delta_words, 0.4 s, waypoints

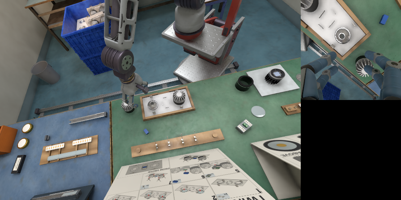R -155 557 324, 1 100 0, -55 1 -83, 61, tips 18 -38 146, 18 38 146, -18 38 146, -18 -38 146. Base. Camera 655, -15 87 47, 99 17 0

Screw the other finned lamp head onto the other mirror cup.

R left 73 down 13 near 4 ccw 30 close 1t500500500i500500500m500500500r500500500 B500500500
